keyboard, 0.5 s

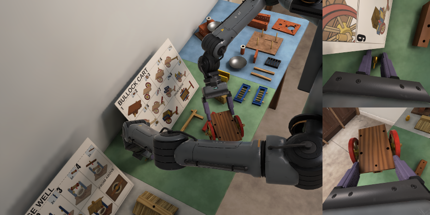R 112 1058 760, 15 64 -75, -98 -1 -21, 84. L -197 1218 690, 15 96 23, 84 0 -54, 26. Base. Camera 1234, -9 79 61, 99 12 0

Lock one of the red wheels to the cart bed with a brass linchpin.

R> x10 L> f2 w1 x26
